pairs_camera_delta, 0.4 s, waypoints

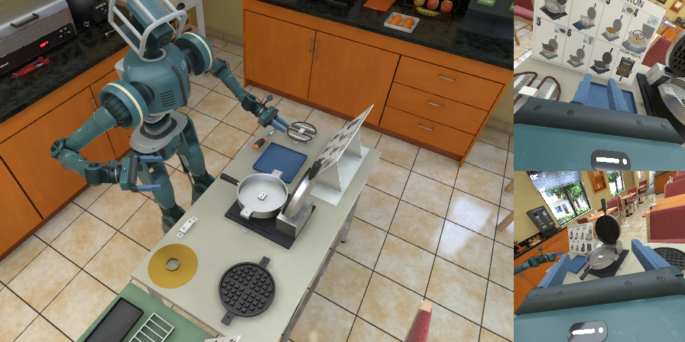R -344 6 1347, 99 -3 13, 10 81 -58, 110. L 132 -202 1822, 81 58 -11, -50 57 -65, 30. Base. Camera 1358, 1 -68 -74

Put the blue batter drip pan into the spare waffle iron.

R: position x=+0 y=+0 z=+0 | L: position x=-36 y=+32 z=+90 rotation rx=+17.4 ry=-12.5 rz=+12.2 | base forward=+0 left=+0 turn_left=+0.0
